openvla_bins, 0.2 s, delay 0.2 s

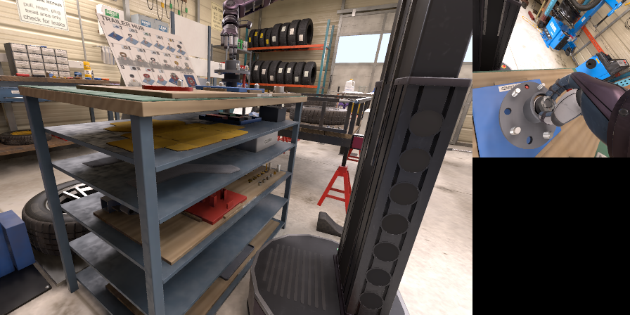R -14 -389 851, -5 95 30, 3 31 -95, 31, tips 13 17 104, 20 61 105, 6 61 105, -8 34 55, -18 33 50. Base. Camera 891, 5 -95 -30

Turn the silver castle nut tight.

128 128 128 126 185 147 70 128 129 128 128 128 128 128 128 128 128 128 128 128 128 128 128 128 128
